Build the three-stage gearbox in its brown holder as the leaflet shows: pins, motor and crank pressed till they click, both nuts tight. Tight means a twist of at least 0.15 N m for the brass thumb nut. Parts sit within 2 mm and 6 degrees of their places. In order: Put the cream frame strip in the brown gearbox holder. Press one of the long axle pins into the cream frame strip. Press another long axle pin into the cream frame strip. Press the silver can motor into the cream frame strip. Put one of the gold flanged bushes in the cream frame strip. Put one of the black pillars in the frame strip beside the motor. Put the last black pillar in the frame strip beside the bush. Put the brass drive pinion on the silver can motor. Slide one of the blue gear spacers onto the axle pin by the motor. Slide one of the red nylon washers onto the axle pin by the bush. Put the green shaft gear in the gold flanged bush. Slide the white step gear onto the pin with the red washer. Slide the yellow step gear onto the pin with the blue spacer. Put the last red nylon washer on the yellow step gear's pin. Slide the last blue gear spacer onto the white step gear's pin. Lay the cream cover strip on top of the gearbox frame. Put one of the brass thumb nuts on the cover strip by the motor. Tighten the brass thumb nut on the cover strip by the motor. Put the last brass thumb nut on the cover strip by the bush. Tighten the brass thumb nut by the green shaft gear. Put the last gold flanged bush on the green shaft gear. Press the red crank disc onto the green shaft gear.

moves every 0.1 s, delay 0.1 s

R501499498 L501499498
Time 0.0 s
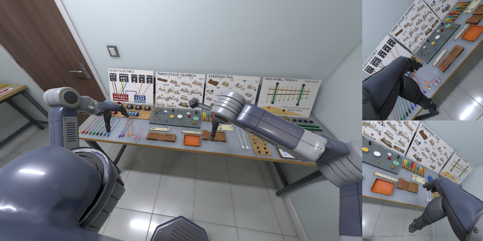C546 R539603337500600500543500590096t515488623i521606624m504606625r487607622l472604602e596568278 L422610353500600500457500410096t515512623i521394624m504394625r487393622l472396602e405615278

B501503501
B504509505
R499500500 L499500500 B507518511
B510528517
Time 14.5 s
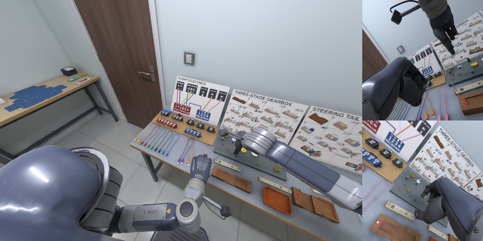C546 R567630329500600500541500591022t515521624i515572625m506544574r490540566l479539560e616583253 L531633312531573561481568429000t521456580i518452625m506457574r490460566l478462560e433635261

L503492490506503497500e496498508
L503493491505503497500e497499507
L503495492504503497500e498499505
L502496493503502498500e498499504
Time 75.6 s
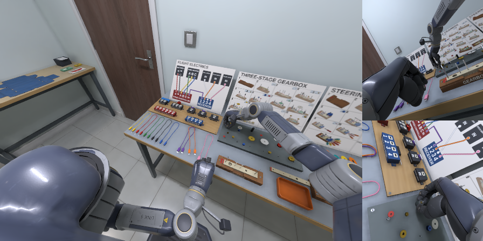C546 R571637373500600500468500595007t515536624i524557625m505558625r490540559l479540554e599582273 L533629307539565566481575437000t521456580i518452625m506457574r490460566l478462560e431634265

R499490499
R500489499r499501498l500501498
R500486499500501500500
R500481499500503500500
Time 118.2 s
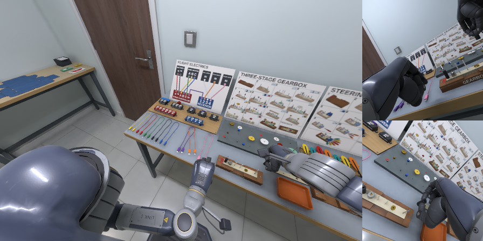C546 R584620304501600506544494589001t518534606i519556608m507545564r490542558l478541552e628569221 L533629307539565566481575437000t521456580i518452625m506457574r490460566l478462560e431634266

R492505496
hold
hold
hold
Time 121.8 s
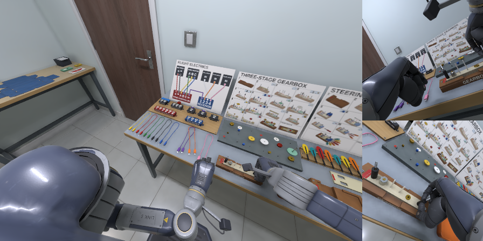C546 R582638303503600506545494589002t518534606i519557608m507545564r490542558l478541552e627579222 L533629307539565566481575437000t521456580i518452625m506457574r490460566l478462560e431634266

Rt500497500i500503500
Rt501496500i500504500
Rt500495501i499506500m500499503r500500502l500499502
Rt499498500i499505500m500499506r500498503l501498503
Rm500499507r500499506l500498506
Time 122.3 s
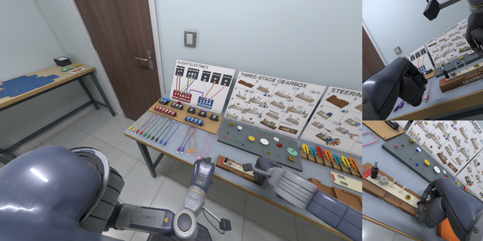C546 R582638303503600506545494589009t518529607i518562608m507544565r490542558l478541553e627579222 L533629307539565566481575437000t521456580i518452625m506457574r490460566l478462560e431634266

Rm499500506
Rm499500504r500500504
Rm500500503l501500502
Rm500500502r500500502
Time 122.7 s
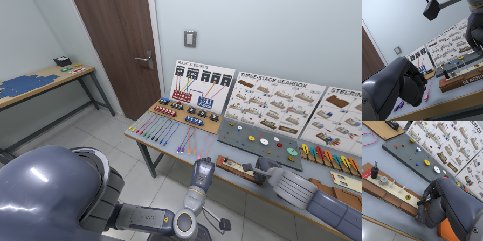C546 R582638303503600506545494589010t517529606i518564608m506543573r490540564l478539558e627579222 L533629307539565566481575437000t521456580i518452625m506457574r490460566l478462560e431634266

R499496500
R499488500l500500501
R499479499
R499473499e503483501
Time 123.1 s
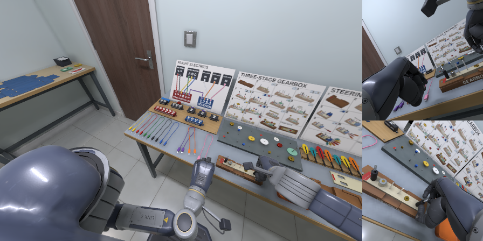C546 R582633303503600506545494589010t517529606i518564608m506543574r490541566l479539560e627576222 L533629307539565566481575437000t521456580i518452625m506457574r490460566l478462560e431634266

R499475503500498499500e503482503
R497481508500496499500e501487507
R495489516500492500500e500492509
R494497525500488500500e499495513
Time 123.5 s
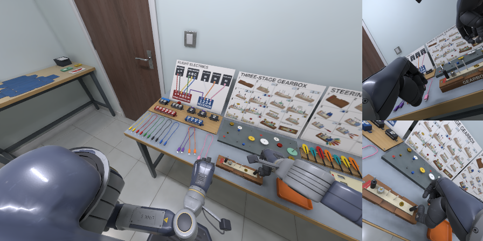C546 R581625306503600506539493592010t517529606i518564608m506543574r490541566l479539560e627570225 L533629307539565566481575437000t521456580i518452625m506457574r490460566l478462560e431634266

R493501532500485500500e498497517
R492502536500483500500e497497520
R491502537500482500500
R491502537500482500500
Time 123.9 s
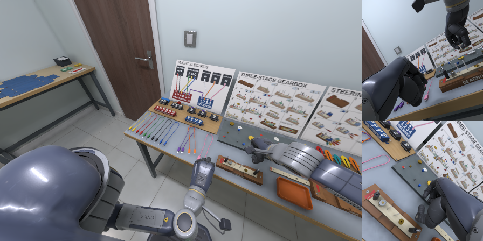C546 R578626322502600505515494599010t517529606i518564608m506543574r490541566l479539560e626569234 L533629307539565566481575437000t521456580i518452625m506457574r490460566l478462560e431634266

R491502537500482500500
R491502538500482500500
R491502538500482500500e490498528
R491502537500482501500
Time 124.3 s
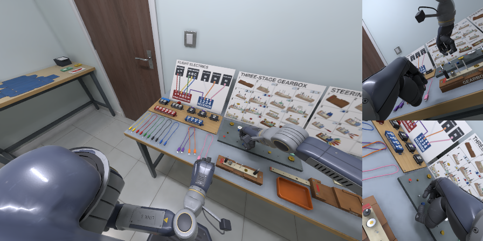C546 R574627338500600504488496599010t517529606i518564608m506543574r490541566l479539560e622568245 L533629307539565566481575437000t521456580i518452625m506457574r490460566l478462560e431634266

R492502537500482500500
R492502537500482500500
R492503535500483500500
R493503530500485500500
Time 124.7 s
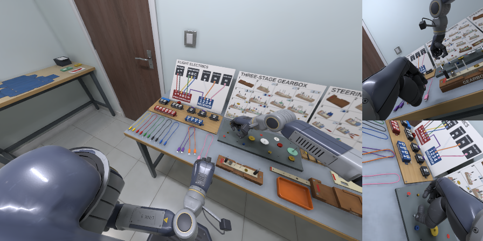C546 R571628354498600503462497593010t517529606i518564608m506543574r490541566l479539560e615572258 L533629307539565566481575437000t521456580i518452625m506457574r490460566l478462560e431634265

R494506524500487500500
R496510518501489500500
R497515511501491499500e486510514
R498518506501494499500
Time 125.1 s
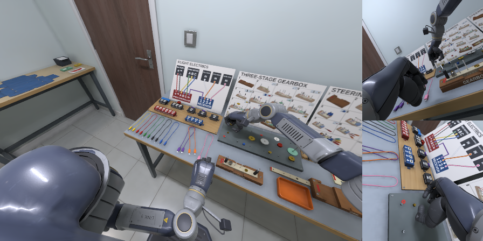C546 R569632363498600503447497585010t517529606i518564608m506543574r490541566l479539560e607578266 L533629307539565566481575437000t521456580i518452625m506457574r490460566l478462560e431634265

R499515502
R500507500500499500500
hold
hold
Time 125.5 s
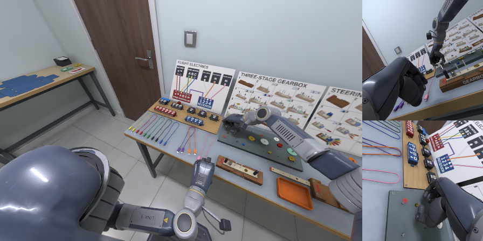C546 R569637364498600503444497583010t517529606i518564608m506543574r490541566l479539560e606580267 L533629307539565566481575437000t521456580i518452625m506457574r490460566l478462560e431634265

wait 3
R500499499
hold
hold
R500505499t500501500i500499500
R500511498
R499513498
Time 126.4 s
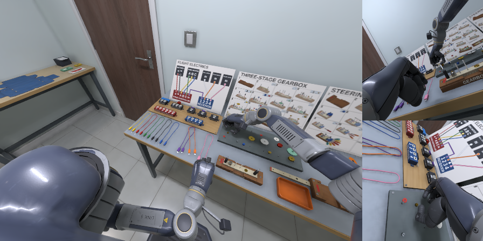C546 R569638364498600503445497583009t517530606i518564608m506543574r490541566l479539560e606582267 L533629307539565566481575437000t521456580i518452625m506457574r490460566l478462560e431634265

R499511499
R499507499
R499504499
hold
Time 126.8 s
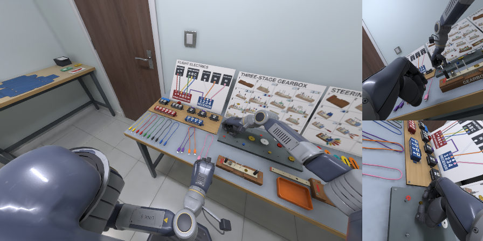C546 R569643363498600503445497583008t517530606i518564608m506543574r490541566l479539560e605584267 L533629307539565566481575437000t521456580i518452625m506457574r490460566l478462560e431634265

hold
hold
Rt500504500i500495500
hold
Rt500504500i501495500
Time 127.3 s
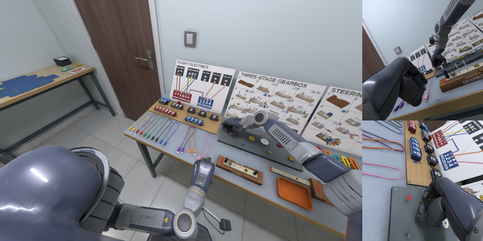C546 R569643364498600503445497583004t517533606i518561608m506543574r490541566l479539560e605584267 L533629307539565566481575437000t521456580i518452625m506457574r490460566l478462560e431634265

Ri501495500
Rt500502500i501495500
Rt500502500i500495500
Rt500502500i500495499
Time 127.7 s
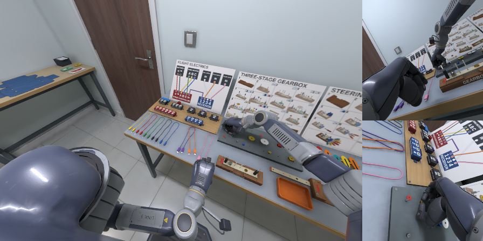C546 R569643364498600503445497583000t517535606i519556608m506543574r490541566l479539560e605584267 L533629307539565566481575437000t521456580i518452625m506457574r490460566l478462560e431634265

Rt500499500i500499499
Rt501502498i501497497m500500498r500500499l500500498
Rm500500497r500500497l501500497
Rt501504498i501496498m500500497
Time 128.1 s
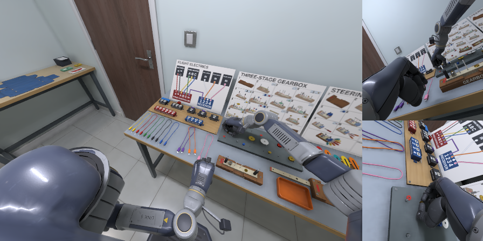C546 R569643364498600503445497583000t518535606i519554607m506543572r490541565l479539558e605584267 L533629307539565566481575437000t521456580i518452625m506457574r490460566l478462560e431634265

Rt500503499i500497500m500500497r500500497l501500497
Rt500502499i500498500m500500497r500500497
Rm500500497l500501498
Rr499501498
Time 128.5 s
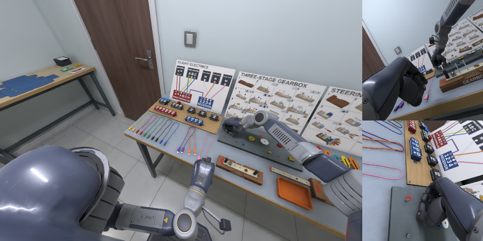C546 R569643364498600503445497583000t518535606i519554608m506543568r491541561l479540555e605584267 L533629307539565566481575437000t521456580i518452625m506457574r490460566l478462560e431634265

hold
hold
R499501499
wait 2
R500497499t500503499i500497499
R500492499t501505498i501496498m500501499r500501499l500501499
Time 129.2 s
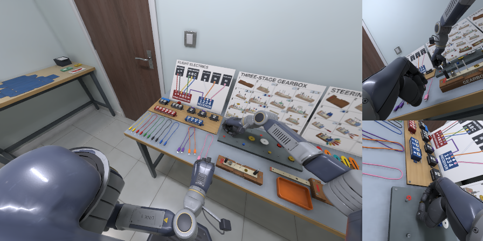C546 R569643363498600503445497583000t518535606i519554608m506543568r490541560l479540555e605584267 L533629307539565566481575437000t521456580i518452625m506457574r490460566l478462560e431634265

R499488499m500501498r500501498l500501498
R499487499t500503498i500497498e502491501
R500483499500502500500e504488499
R500478498500505500500l500500501e505486500
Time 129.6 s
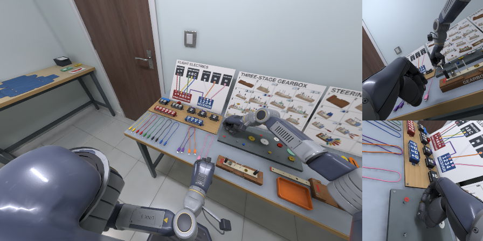C546 R569638364498600503445497583000t518535606i519554608m506544566r490542558l478541553e606582267 L533629307539565566481575437000t521456580i518452625m506457574r490460566l478462560e431634265

R498478495500506501500m500500501r500500501e507487496
R497481491500505501500e509486493
R496486483500506500500e512489489
R494491474500507500500e516490482
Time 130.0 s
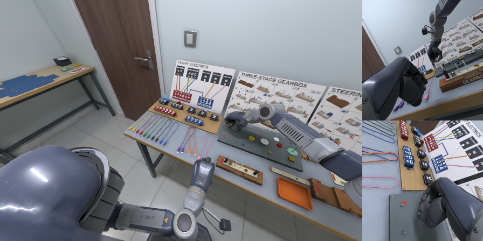C546 R568629359498600503453496588000t517535606i519554608m506544567r490542559l478541554e611574263 L533629307539565566481575437000t521456580i518452625m506457574r490460566l478462560e431634265

R492494464500509501500e519488476
R490494456500511501500t501504498i501496498m500500499e520484472
R489493452500512501500r500500499l501500499e518481472
R488493451500513501500t501505497i501495497m500500498r500501498l501500498e515484474 Le501502500
